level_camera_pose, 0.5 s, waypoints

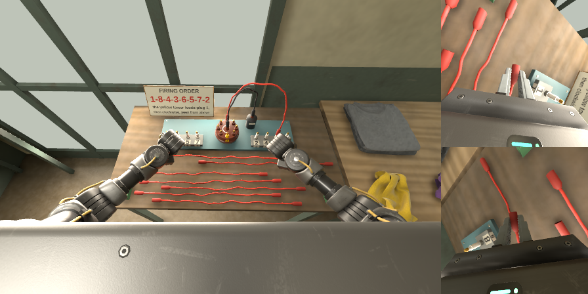R 319 752 356, 51 86 11, -32 30 -90, 16. L -269 756 382, -45 88 16, -21 -28 94, 16. Base. Head 0 60. Camera 818, 0 87 50, 100 0 0
R580688339551586511468530410016 L433689346455588516479472594016 B500500500 E500500

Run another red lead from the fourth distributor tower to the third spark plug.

R565675340540585534434553446000 L425679346466587537441450563000
